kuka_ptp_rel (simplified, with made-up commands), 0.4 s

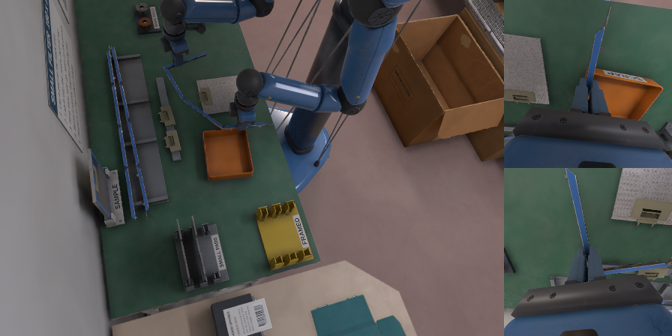R joints -9 1 108 0 -109 -1, 434 -163 71, 0 -1 -100, -17 99 -1, 9. L joints -18 -19 126 0 -107 8, 304 146 68, 1 1 -100, 17 98 1, 9. Torso joints 702. Base. Camera 600 696 1082, -24 -35 -90, -93 35 12

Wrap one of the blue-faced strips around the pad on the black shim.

R: PTP_REL {A1 -5.03, A2 -3.53, A3 3.05, A4 0.04, A5 0.32, A6 13.93}
R: GRIP(0.0)
L: PTP_REL {A1 -14.11, A2 -4.39, A3 2.21, A4 -0.29, A5 2.07, A6 34.12}
L: GRIP(0.0)
